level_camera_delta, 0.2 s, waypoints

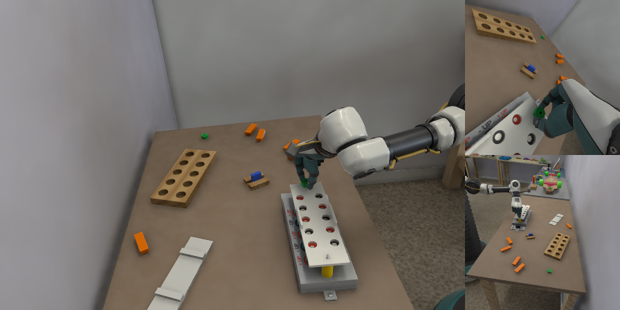R 123 569 726, 0 100 2, -39 -2 92, 8, tips 16 30 124, 15 62 125, 6 45 63, -10 43 56, -22 42 51. Base. Camera 667, -6 55 83, 99 10 0

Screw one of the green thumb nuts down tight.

R500500498499524500492t506537483i508465481m500500500r500500500l501500500 B500500500
